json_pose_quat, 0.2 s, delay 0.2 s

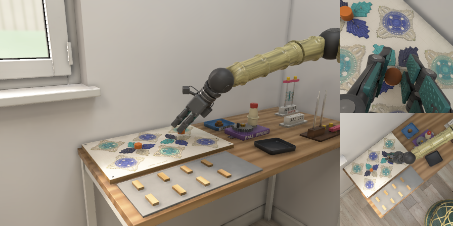R 843 -242 86, 64 7 -77, 11 -99 0, 26. Base. Camera 388 571 390, 51 -82 -27, -85 -53 0
{"arm": {"position": [0.843, -0.242, 0.086], "rotation": [0.017, -0.939, -0.051, -0.340], "gripper": 0.026}, "base": [0.000, 0.000, 0.000]}

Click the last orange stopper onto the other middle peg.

{"arm": {"position": [0.871, -0.249, 0.071], "rotation": [0.004, -0.940, -0.016, -0.340], "gripper": 0.015}}
